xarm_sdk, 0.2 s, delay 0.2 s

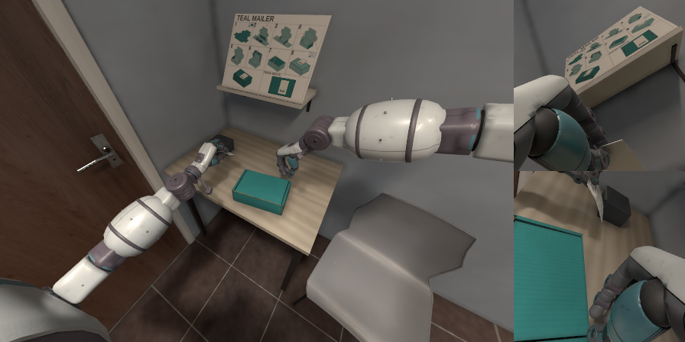R 745 56 912, -2 -12 -99, 54 83 -11, 8, tips 21 44 153, 30 72 155, 6 72 154. L 761 361 943, 87 -16 -47, -48 -1 -88, 0, tips 21 -49 152, 29 -64 155, 5 -68 154. Base. Head 18 44. Camera 203 25 1426, 69 22 -69, 30 -95 0
right.set_servo_cartesian([745.0, 56.5, 912.1, -173.7, 3.0, 147.1])
right.set_gripper_position(55)
right.move_thumb(21.5, 43.8, 153.2)
right.move_index(30.0, 72.0, 154.8)
right.move_middle(6.2, 71.9, 154.5)
left.set_servo_cartesian([761.1, 360.8, 942.9, -118.5, -4.8, -97.9])
left.set_gripper_position(0)
left.move_thumb(21.0, -49.0, 152.0)
left.move_index(29.1, -63.7, 154.5)
left.move_middle(5.5, -67.5, 153.5)
base.move(0.0, 0.0, 0.0)
head.move(17.5, 43.8)

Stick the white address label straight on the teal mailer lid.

right.set_servo_cartesian([745.0, 56.5, 911.8, -173.7, 3.1, 147.1])
right.set_gripper_position(58)
right.move_thumb(21.5, 43.4, 153.6)
right.move_index(30.0, 72.3, 155.0)
right.move_middle(6.2, 72.0, 154.1)
left.set_servo_cartesian([720.6, 284.4, 940.5, -117.0, -7.5, -95.4])
left.move_thumb(22.3, -56.0, 149.6)
left.move_index(28.9, -55.6, 151.4)
left.move_middle(5.6, -65.6, 152.7)
base.move(-0.1, 0.0, 0.0)
